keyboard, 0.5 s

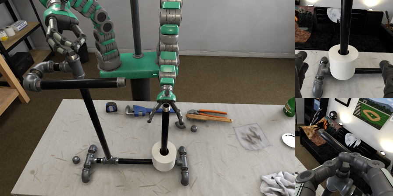R -218 255 471, 39 35 -86, -77 -39 -50, 1, tips 0 -10 144, 12 -1 142, -12 15 147. L 59 702 568, -9 38 -92, -100 0 10, 126, tips 0 75 146, 12 -74 147, -12 -74 147. Camera 925, -3 70 72, 100 4 0

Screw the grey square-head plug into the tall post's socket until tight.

R> d1 f1 s1 e23 x1 thumb 0 -6 3 index 0 4 1 middle 0 5 3 L> d1
